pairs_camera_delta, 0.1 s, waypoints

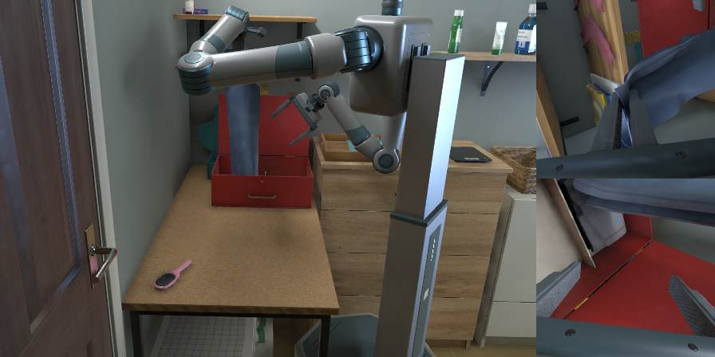R 64 -205 1946, -65 49 58, -56 -82 7, 128. L -102 -483 1788, 1 15 99, -3 99 -15, 12. Base. Camera 1548, 2 -94 -34

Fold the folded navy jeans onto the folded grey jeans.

R: position x=+0 y=+0 z=+0 | L: position x=+0 y=+0 z=-7 rotation rx=+0.4 ry=+0.2 rz=+0.1 grip=-9 | base forward=+0 left=+0 turn_left=+0.0
